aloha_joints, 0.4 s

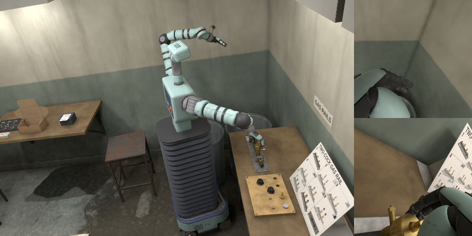R joints 66 67 -96 118 74 -105 173, 395 -328 79, 0 0 -100, 49 -87 1, 31, tips 11 16 105, 19 59 106, 3 60 105. L joints 9 145 24 111 -82 65 -59, 427 237 598, 65 -54 -53, -41 -84 36, 81, tips 13 10 103, 18 -89 104, 3 -89 105. Torso joints 376. Base. Camera -291 -1665 1287, 12 84 -53, 96 -23 -16
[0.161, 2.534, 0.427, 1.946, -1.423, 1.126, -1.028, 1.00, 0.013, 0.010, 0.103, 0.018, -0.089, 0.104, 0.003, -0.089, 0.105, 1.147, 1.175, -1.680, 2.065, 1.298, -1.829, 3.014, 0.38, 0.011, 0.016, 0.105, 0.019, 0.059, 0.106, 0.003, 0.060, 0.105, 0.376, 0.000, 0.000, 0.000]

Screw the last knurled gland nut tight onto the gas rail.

[0.158, 2.536, 0.427, 1.947, -1.424, 1.124, -1.026, 1.00, 0.013, 0.010, 0.103, 0.018, -0.089, 0.104, 0.003, -0.089, 0.105, 0.960, 1.169, -1.442, 2.055, 1.333, -1.978, 3.016, 0.19, 0.016, 0.043, 0.097, 0.017, 0.036, 0.098, 0.004, 0.050, 0.102, 0.377, 0.000, 0.000, 0.000]
